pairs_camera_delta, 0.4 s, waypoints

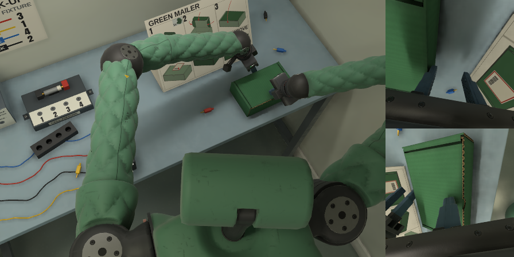R 305 -140 1626, -26 1 96, 53 84 14, 0. L 228 -252 1697, 32 23 92, -46 -81 37, 50. Base. Camera 2319, 6 -44 -90

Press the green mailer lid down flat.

R: position x=+0 y=+3 z=+5 rotation rx=-0.2 ry=+0.1 rz=-0.1 | L: position x=+0 y=+0 z=+0 rotation rx=+0.1 ry=+0.1 rz=+0.4 | base forward=+0 left=+0 turn_left=+0.0
